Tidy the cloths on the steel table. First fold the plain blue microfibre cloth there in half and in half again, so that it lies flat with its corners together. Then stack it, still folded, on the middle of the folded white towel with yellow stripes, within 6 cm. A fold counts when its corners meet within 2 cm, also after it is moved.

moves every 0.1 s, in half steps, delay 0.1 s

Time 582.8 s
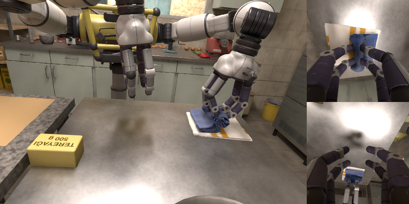C525 R489557408514599501478502597060t529458735i529543734m471543734r471458734e368491446 L570580413482598499402482497009t529515734i529480733m471482734r471517733e619493526

L509500500500518500500
hold
L500500500500504500500
hold
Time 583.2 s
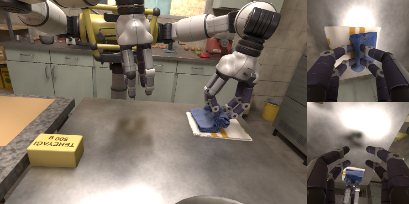C525 R490557408514599501478502597060t529458735i529543734m471543734r471458734e368491446 L571580413482598501402482506009t530515733i529480733m471482734r471517733e619494525

L500500500500502500500
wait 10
Lt499480490i500531485m500532483r500470484
Lt499507498i500503496m500503495r500500496
Lt500531501i500472501m500471500r500531501
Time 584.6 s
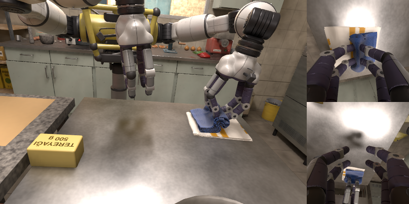C525 R490557408514599501478502597060t529458735i529543734m471543734r471458734e368491446 L571580413483598501402483506010t530516734i529480733m471481734r471517733e619494525

Lt500533501i500461502m500462501r500540502
Lt500535500i500461502m500460501r500540501
Lt500516500i500483500m500482500r500518500
Lt500505500i500496500m500496500r500504500
